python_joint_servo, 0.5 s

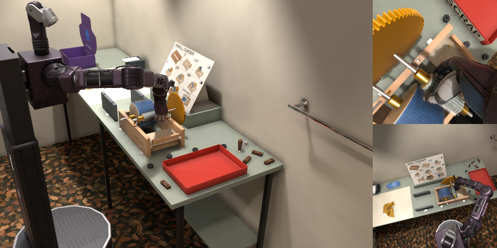R joints 104 50 -123 95 103 -60 131, 510 -194 137, 6 71 -71, -1 -71 -71, 46, tips 12 9 105, 18 67 105, 4 67 105, -10 68 102, -23 65 91. Torso joints 685. Base. Camera -326 -1652 963, 50 73 -47, 83 -56 1
arm.servo_j([1.809, 0.869, -2.153, 1.649, 1.795, -1.048, 2.288])
arm.gripper.move(0.046)
arm.move_thumb(0.012, 0.009, 0.105)
arm.move_index(0.018, 0.067, 0.105)
arm.move_middle(0.004, 0.067, 0.105)
arm.move_ring(-0.010, 0.068, 0.102)
arm.move_little(-0.023, 0.065, 0.091)
torso.move(0.685)
base.move(0.000, 0.000, 0.000)

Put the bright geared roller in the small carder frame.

arm.servo_j([1.761, 0.853, -2.155, 1.617, 1.792, -1.027, 2.293])
arm.gripper.move(0.031)
arm.move_thumb(0.012, 0.047, 0.093)
arm.move_index(0.017, 0.045, 0.100)
arm.move_middle(0.003, 0.056, 0.103)
arm.move_ring(-0.010, 0.062, 0.102)
arm.move_little(-0.023, 0.062, 0.091)
